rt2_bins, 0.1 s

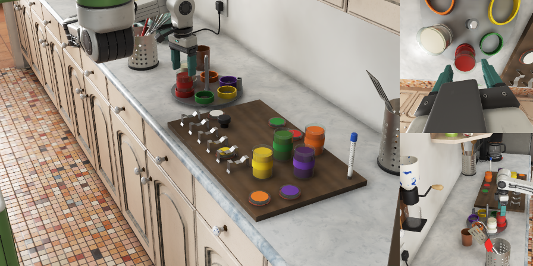R 674 331 1008, 0 1 -100, 30 -95 0, 69. Base. Camera -71 -1427 1824, 36 79 -49, 90 -43 -3

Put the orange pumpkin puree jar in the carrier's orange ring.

0 131 118 141 128 128 128 67 128 128 128
